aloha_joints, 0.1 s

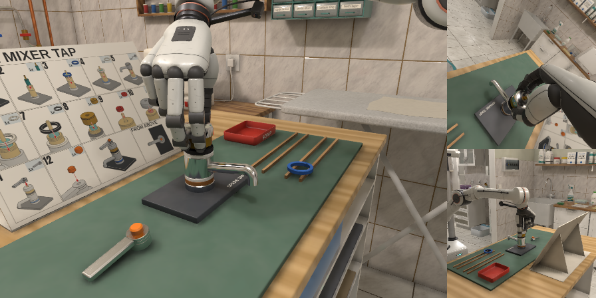R joints -22 45 45 -5 121 -141, 603 358 121, -1 0 -100, -57 82 1, 41, tips 23 34 177, 35 97 178, 8 96 178, -15 61 79, -31 59 72. Torso joints 367. Camera 181 697 296, 68 -65 -35, -69 -72 -2
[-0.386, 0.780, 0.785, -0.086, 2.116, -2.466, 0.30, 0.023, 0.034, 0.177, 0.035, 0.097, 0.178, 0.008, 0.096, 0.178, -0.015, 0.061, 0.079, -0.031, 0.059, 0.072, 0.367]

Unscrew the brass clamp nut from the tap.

[-0.386, 0.780, 0.781, -0.087, 2.114, -2.447, 0.31, 0.023, 0.033, 0.177, 0.035, 0.098, 0.178, 0.008, 0.098, 0.178, -0.015, 0.062, 0.079, -0.030, 0.059, 0.073, 0.367]
